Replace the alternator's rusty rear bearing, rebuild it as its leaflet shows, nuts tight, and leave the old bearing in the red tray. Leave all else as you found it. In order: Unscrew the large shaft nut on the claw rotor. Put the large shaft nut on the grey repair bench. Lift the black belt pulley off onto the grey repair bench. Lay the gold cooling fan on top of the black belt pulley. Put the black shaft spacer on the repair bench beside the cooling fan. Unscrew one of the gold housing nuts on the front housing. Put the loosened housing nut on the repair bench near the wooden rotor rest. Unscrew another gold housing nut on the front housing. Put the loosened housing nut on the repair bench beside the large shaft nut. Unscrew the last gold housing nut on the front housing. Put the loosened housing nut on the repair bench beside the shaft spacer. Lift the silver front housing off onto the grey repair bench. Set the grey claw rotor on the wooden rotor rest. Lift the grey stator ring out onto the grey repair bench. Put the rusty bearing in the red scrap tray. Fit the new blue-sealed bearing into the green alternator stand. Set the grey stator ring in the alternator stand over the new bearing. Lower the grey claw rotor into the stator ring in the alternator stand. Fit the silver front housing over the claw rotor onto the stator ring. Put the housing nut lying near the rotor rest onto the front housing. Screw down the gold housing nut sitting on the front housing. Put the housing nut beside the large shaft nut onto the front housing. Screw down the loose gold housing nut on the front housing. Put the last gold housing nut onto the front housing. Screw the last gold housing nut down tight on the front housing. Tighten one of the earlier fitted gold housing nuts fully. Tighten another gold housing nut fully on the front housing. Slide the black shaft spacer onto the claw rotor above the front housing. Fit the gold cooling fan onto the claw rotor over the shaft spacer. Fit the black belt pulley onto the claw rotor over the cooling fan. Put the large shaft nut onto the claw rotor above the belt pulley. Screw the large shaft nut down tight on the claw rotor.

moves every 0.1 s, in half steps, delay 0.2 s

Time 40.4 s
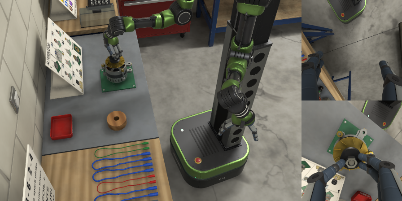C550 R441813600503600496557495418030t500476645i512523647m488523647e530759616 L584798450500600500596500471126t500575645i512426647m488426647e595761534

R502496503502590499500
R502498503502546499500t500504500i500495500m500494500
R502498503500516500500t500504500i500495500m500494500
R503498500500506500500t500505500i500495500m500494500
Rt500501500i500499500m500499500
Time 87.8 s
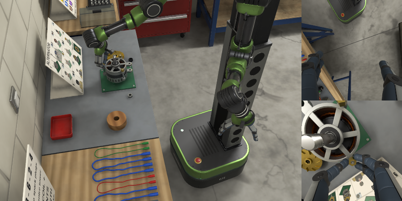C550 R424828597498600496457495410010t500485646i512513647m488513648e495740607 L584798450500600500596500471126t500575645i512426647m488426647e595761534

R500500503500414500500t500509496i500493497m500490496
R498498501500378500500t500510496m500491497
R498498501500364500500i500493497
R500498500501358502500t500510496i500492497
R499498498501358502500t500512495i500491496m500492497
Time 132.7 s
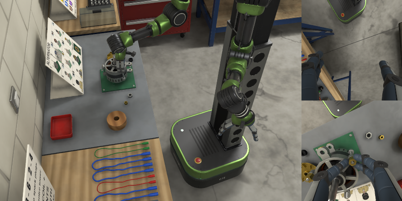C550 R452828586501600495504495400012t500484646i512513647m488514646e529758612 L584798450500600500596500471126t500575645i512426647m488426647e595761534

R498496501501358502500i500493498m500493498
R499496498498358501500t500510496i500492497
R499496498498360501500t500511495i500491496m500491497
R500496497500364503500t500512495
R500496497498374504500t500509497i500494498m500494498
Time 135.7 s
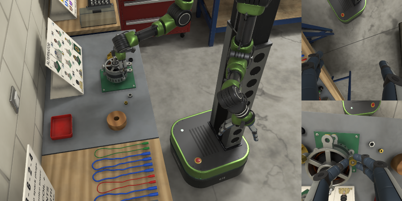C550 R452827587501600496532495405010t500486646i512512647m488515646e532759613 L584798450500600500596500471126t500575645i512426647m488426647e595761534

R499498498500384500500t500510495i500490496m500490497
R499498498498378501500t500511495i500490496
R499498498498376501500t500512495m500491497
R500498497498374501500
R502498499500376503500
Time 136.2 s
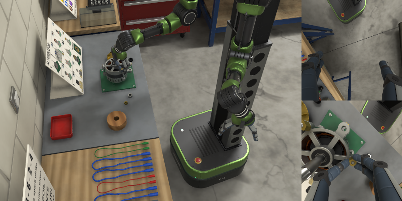C550 R451828586506600498590494457007t500487645i512510646m488512646e541761618 L584798450500600500596500471126t500575645i512426647m488426647e595761534

R502496499500398503500t500506498i500496499m500496499
R500496500500438503500t500501500i500501500m500501500
R501498502498496501500t500498500i500502500m500502500
R502498503498554501500t500497500i500502500m500503500
R505498504500598500500t500496500i500503500m500503500
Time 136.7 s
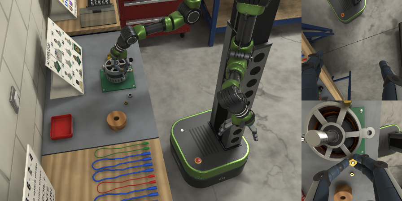C550 R451827586505600501599495516010t500486645i512512647m488513646e545762621 L584798450500600500596500472126t500575645i512426647m488426647e595761534

R502498503500624500500t500495500i500507500m500506500
R500498503501636502500t500495500
R500498503501642502500t500495500
R501498502501642502500t500499500
R502498503501642502500
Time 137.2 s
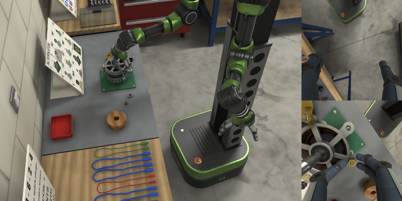C550 R452827586505600496577494437023t500479645i512519647m488519646e539761617 L584798450500600500596500471126t500575645i512426647m488426647e595761534

R502498503501642502500
R504498502502642499500
R504498502502626499500t500505500i500495500m500495500
R503498505502584499500
Rt500505500i500495500
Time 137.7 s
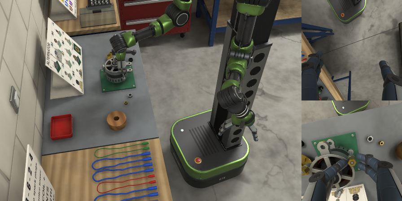C550 R452827586499600495486495401021t500480645i512519647m488519646e526757611 L584798450500600500596500471126t500575645i512426647m488426647e595761534

Rt500505500i500495500m500495500
R501498502499484498500t500505500i500495500m500495500
R501498502499438498500t500505500i500495500m500499500
R498500501500396500500t500503499i500497499m500497499
R498500501500370500500t500508496i500494497m500494497
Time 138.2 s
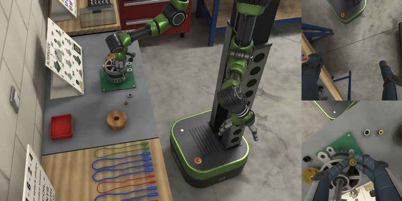C550 R452827587499600495480495402010t500486646i512513647m488514647e525757611 L584798450500600500596500471126t500575645i512426647m488426647e595761534

R498498501501362502500t500512494i500491496m500490496
R497498500501358502500t500512494
R499498498500358503500i500491496m500490496
R500498497500358503500t500512495m500491497
R500496497500360503500
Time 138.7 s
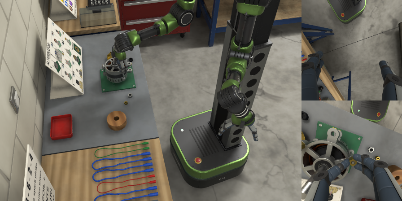C550 R451827586505600496570494429007t500488645i512511646m488512646e537761616 L584798450500600500596500471126t500575645i512426647m488426647e595761534

R502496499500364503500m500492497
R502496499500376503500t500508497i500494498m500495498
R502496499498416504500t500503499i500498499m500499499
Rt500499500i500501500m500501500
Rt500498500i500502500m500502500
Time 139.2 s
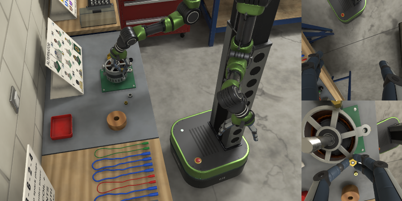C550 R451827586505600502599495514007t500487645i512512646m488512646e545762621 L584798450500600500596500472126t500575645i512426647m488426647e595761534

R501498502t500497500i500503500m500503500
Rt500496500i500505500m500505500
Rt500495500i500506500m500506500
Rm500505500
Rm500503500
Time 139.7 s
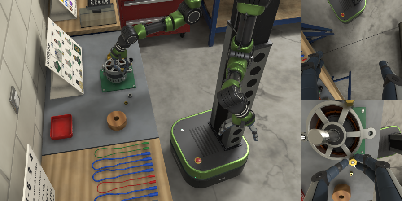C550 R451827586504600501598496519018t500482645i512517647m488517646e546762622 L584798450500600500596500471126t500575645i512426647m488426647e595761534

R503500500500526500500i500501500m500501500
R504500502500568497500
R504498502499604498500
R502498503500626500500
R501498504501636502500
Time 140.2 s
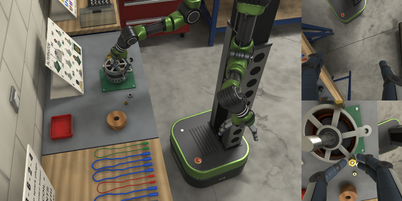C550 R452827586506600499599494489023t500480645i512519647m488520646e544762620 L584798450500600500596500471126t500575645i512426647m488426647e595761534

R500498503501642502500
R500498503501642502500
R501498502503642500500
R504498502503642500500
R504496502502642499500
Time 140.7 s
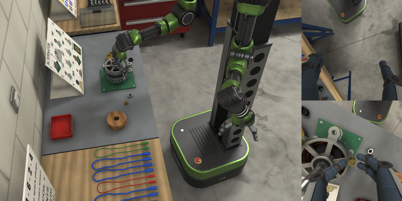C550 R452827586502600495543494410023t500480645i512519647m488520646e534760614 L584798450500600500596500471126t500575645i512426647m488426647e595761534

R505496504502620499500t500504500i500495500m500496500
R503498505502576499500
Rt500504500i500495500m500496500
R502498503500512500500t500504500i500495500m500496500
Rt500504500i500495500m500496500
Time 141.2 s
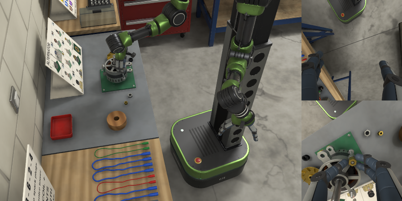C550 R452827587498600496470495405015t500484645i512515647m488516646e525757610 L584798450500600500596500471126t500575645i512426647m488426647e595761534

Rt500504500i500495500m500495500
R501500502499478498500t500499500i500499500m500499500
R498500501499434498500t500504498i500496498m500496498
R498500501500394500500t500509496i500493496m500493497
R498498501501368502500t500513494i500490495m500492496
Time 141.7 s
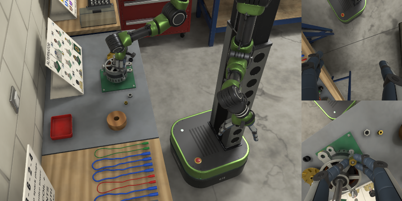C550 R452827587499600495481495402011t500485645i512512647m488514647e526757611 L584798450500600500596500471126t500575645i512426647m488426647e595761534

R498498501501360502500t500511496i500493497m500494498
R498498501501358502500t500511495i500492497m500493497
R499498498501358502500
R500498497500358503500i500491497
R500498497498360501500
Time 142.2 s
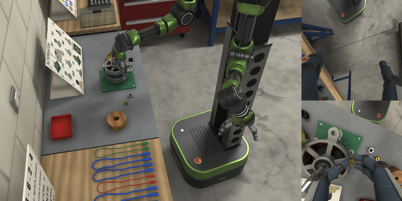C550 R451827586504600497572494431007t500487644i512511646m488512645e538761616 L584798450500600500596500471126t500575645i512426647m488426647e595761534

R502498499498364501500
R500496497500380503500
R502492499498420504500
R500490500
hold
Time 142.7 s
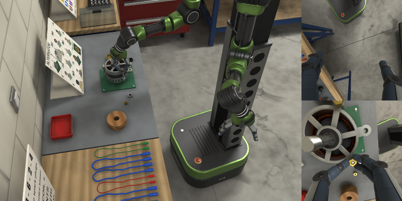C550 R451827586505600502599494515007t500487644i512511646m488512645e545762621 L584798450500600500596500472126t500575645i512426647m488426647e595761534

hold
hold
Rt500509496m500494498
R503494500500502500500t500504498i500496498m500497499
Rt500499500i500501500m500500499
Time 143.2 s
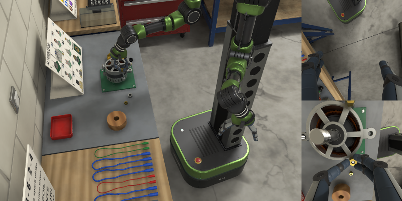C550 R451827586505600501598495520007t500488644i512511647m488512646e546762622 L584798450500600500596500471126t500575645i512426647m488426647e595761534

R503494500500500500500t500498500i500502500m500502500
R503498500t500497500i500503500m500503500
R504504502500506500500t500496500i500503500m500504500
R504506502500542500500i500503500
R502506503500582500500i500503500
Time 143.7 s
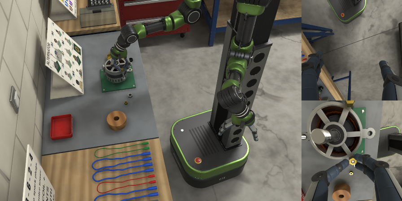C550 R451826586505600501598495519014t500484644i512515647m488515646e546762622 L584798450500600500596500471126t500575645i512426647m488426647e595761534

R502502503500614500500t500498501i500504500
R501500504500632500500t500498501m500502501
R500498503501640502500t500498501
R502498503501642502500
R502496503501642502500t500499500
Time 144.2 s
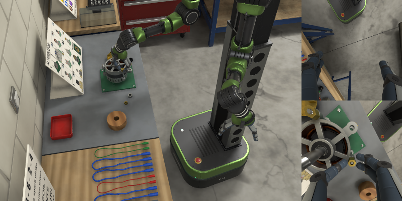C550 R452827586505600497583494445021t500481645i512519647m488518646e540761618 L584798450500600500596500471126t500575645i512426647m488426647e595761534

R502496503501642502500t500499500
R501498502502642499500
R504498502502638499500t500502500i500496499m500498500
R504498502502604499500t500504500i500494499m500495500
R503498505502558499500t500504500i500494500
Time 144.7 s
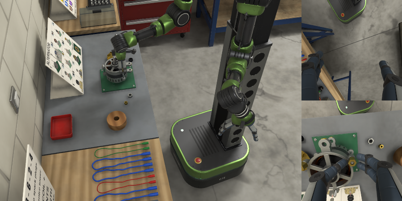C550 R452827586499600494495494400022t500480645i512519647m488519647e527758611 L584798450500600500596500471126t500575645i512426647m488426647e595761534

Rt500504500i500495500m500495500
R502498503499508498500t500504500i500495500m500495500
Rt500504500i500495500m500499500
R501498502500498500500t500504501i500500499
R501500502500462500500t500503499i500497499m500496499
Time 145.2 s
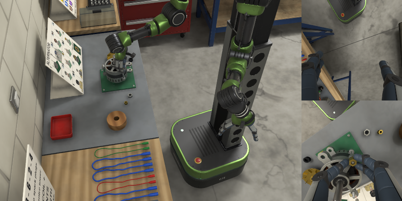C550 R452827587499600495469495405010t500486645i512512647m488514647e524756610 L584798450500600500596500471126t500575645i512426647m488426647e595761534

R498500501500416500500t500506497i500494497m500492497
R498498501500380500500t500508496i500491497m500490497
R498498501500364500500t500509496
R498498501501360502500m500494497
R500498500500358503500t500510495i500492497m500493497
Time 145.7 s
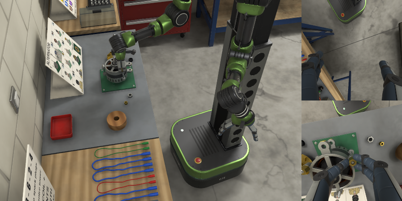C550 R452827587502600495526494404007t500487645i512511646m488511646e531759613 L584798450500600500596500471126t500575645i512426647m488426647e595761534

R500498500500358503500t500511495i500491496
R499498498500358503500m500492497
R500498497500362503500
R500498497500366503500
R500496500500396503500
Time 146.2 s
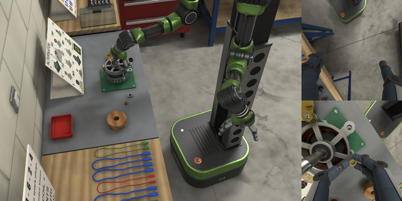C550 R451827586506600499596494474006t500488644i512511646m488511646e543762620 L584798450500600500596500471126t500575645i512426647m488426647e595761534

R500492500500438503500
R500492500498474501500
Rt500507498i500494498m500495499
hold
R501498502t500507497m500495498
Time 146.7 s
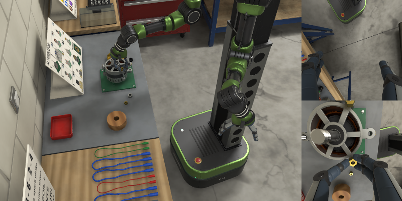C550 R451826586505600501598495520006t500488644i512511646m488511646e545762621 L584798450500600500596500471126t500575645i512426647m488426647e595761534

hold
hold
R501492502
R501486502
R503474500
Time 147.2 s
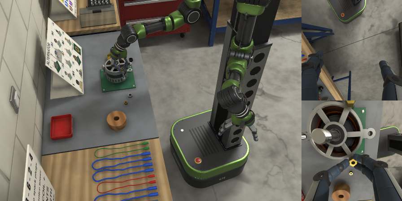C550 R451826586505600501598495520007t500488644i512511646m488511646e545762621 L584798450500600500596500471126t500575645i512426647m488426647e595761534

R503466500500502500500
R509468496500508500500
R517476493500514500500
R528494485500524500500
R537508479500532500500
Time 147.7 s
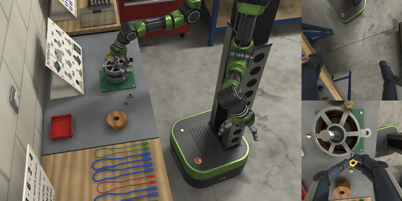C550 R452821585505600501598495517007t500488644i512511646m488511646e546762622 L584798450500600500596500471126t500575645i512426647m488426647e595761534

R544524476500538500500
R548534474500542500500
R549544472500544500500
R549550472500546500500
R549558472500546500500
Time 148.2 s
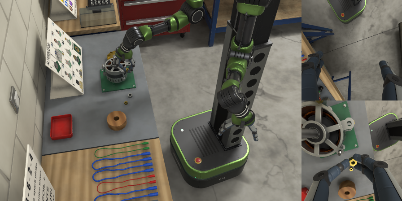C550 R461826580505600500599495490007t500488644i512511646m488511646e550762622 L584798450500600500596500471126t500575645i512426647m488426647e595761534

R549566472500546500500
R549578472500544500500
R548588474500544500500
R541592478498536501500
R530588484498526501500i500492497m500494498
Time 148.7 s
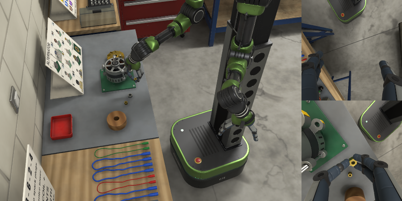C550 R471841574505600498590495458007t500488644i512511646m488511646e549762621 L584798450500600500596500471126t500575645i512426647m488426647e595761534

R517572490498514501500t500508496i500491496m500493497
R508554497t500510496i500490496m500492497
R506536501500502500500
R503524500t500506498i500494498m500495498
R501514502500502500500t500502499i500498499m500498499
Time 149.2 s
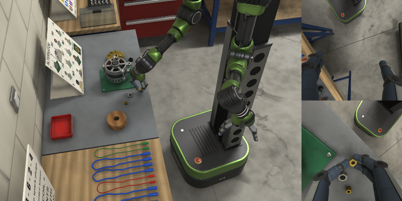C550 R475856571504600497585495447006t500488644i512511646m488511646e545762617 L584798449500600500596500471126t500575645i512426647m488426647e595761534

Rt500499500i500501500m500501500
Rt500498500i500502500m500502500
R501498502t500497500i500503500m500503500
Rt500496500i500504500m500504500
Rt500494500i500506500m500507500
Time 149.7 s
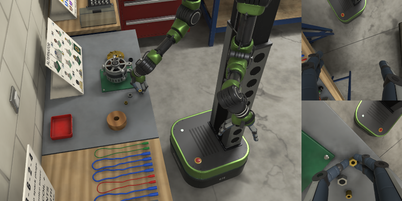C550 R475857571504600497584495446011t500485644i512514646m488513646e544761616 L584798450500600500596500471126t500575645i512426647m488426647e595761534

Rt500496501
Rm500503500
R501492502t500498501i500502500m500502500
R501480502
R500458503500502500500
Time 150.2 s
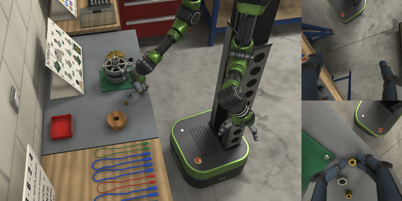C550 R475857572504600498584495446022t500480645i512519647m488519646e544761616 L584798450500600500596500471126t500575645i512426647m488426647e595761534

R499434508500504500500
R491412521500510500500
R479396539500520500500
R467394560500530500500
R456402576500538500500
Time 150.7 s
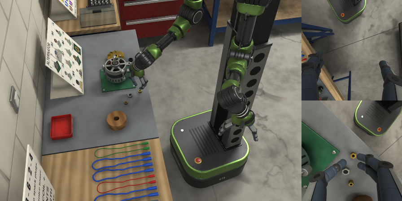C550 R473843574504600497581495442024t500479646i512520647m488520646e548762620 L584798450500600500596500471126t500575645i512426647m488426647e595761534

R449418587500542500500
R446432593502546499500
R445444595502548499500
R445456595502548499500
R445466595501548502500
